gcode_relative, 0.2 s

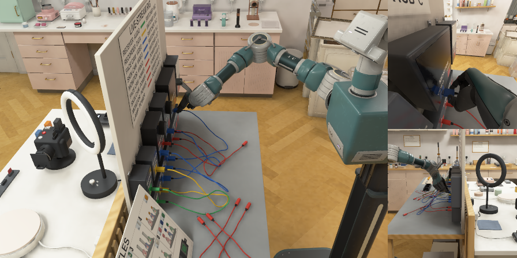R 634 -368 179, 58 -15 -80, -23 -97 2, 3, tips 12 37 122, 15 64 126, 7 45 63, -10 43 56, -22 42 51. Base. Camera 576 897 972, 0 -81 -58, -100 3 -3

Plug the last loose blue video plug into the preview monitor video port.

G91 G1 X0.0 Y-0.2 Z1.0 A0.2 B-0.4 C-1.4 S0.0
M100 (thumb) -0.3 0.9 -1.0
